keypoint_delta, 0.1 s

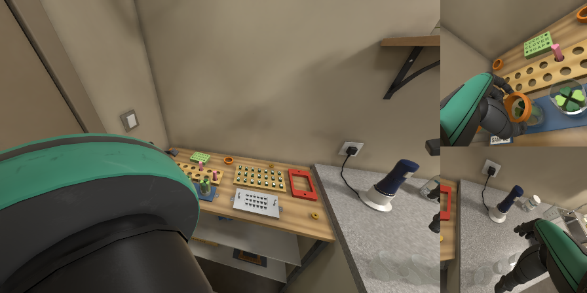R 492 312 192, 0 100 0, 78 0 63, 96, tips 15 -12 123, 21 106 124, 4 106 125, -13 107 122, -28 104 102. L -258 495 519, 0 100 -1, 1 -1 -100, 36, tips 15 -11 124, 15 -80 125, 6 -45 62, -11 -43 56, -22 -42 51. Base. Head 51 34. Camera 612, 0 57 82, 100 1 0

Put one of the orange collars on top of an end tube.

R500500500 L500499500500501496500501505t500501500i500499500m500501501r500500500l501501501 B500500500 E500500
